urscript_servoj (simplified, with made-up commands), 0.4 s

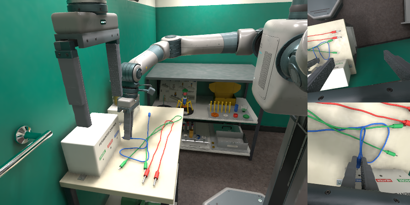R joints 88 0 -98 78 -91 71 -104, 619 162 54, 6 18 -98, -4 98 18, 12. L joints -25 130 28 99 125 -82 25, 538 444 335, 0 0 -100, 0 100 0, 128. Torso joints 715. Camera 350 751 490, 23 -88 -41, -97 -24 -3
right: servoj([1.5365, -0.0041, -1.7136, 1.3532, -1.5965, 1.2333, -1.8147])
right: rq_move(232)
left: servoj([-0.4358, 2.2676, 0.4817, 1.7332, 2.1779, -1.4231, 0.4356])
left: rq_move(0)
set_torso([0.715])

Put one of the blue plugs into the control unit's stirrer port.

right: servoj([1.5346, -0.0169, -1.7124, 1.3275, -1.5970, 1.2313, -1.8279])
right: rq_move(255)
left: servoj([-0.4362, 2.2671, 0.4816, 1.7325, 2.1781, -1.4233, 0.4346])
